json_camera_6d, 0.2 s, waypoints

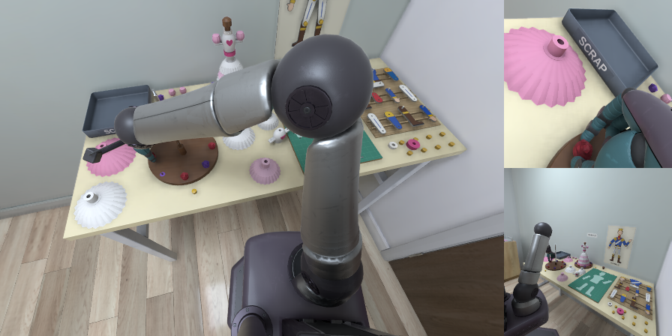R -307 -40 624, 0 52 85, -62 -67 41, 9, tips 15 29 124, 16 62 125, 6 44 65, -10 43 58, -22 41 53. Base. Camera 547, 0 -52 -86
{"arm": {"position": [-0.307, -0.040, 0.624], "rotation": [-0.783, 0.531, -0.325, -0.622, -0.669, 0.406], "gripper": 0.009, "thumb": [0.015, 0.029, 0.124], "index": [0.016, 0.062, 0.125], "middle": [0.006, 0.044, 0.065], "ring": [-0.010, 0.043, 0.058], "little": [-0.022, 0.041, 0.053]}, "base": [0.000, 0.000, 0.000]}

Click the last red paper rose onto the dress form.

{"arm": {"position": [-0.307, -0.033, 0.636], "rotation": [-0.778, 0.538, -0.323, -0.628, -0.667, 0.401], "gripper": 0.000, "thumb": [0.016, 0.039, 0.122], "index": [0.017, 0.054, 0.123], "middle": [0.006, 0.044, 0.065], "ring": [-0.011, 0.043, 0.058], "little": [-0.022, 0.042, 0.052]}, "base": [0.000, 0.000, 0.000]}
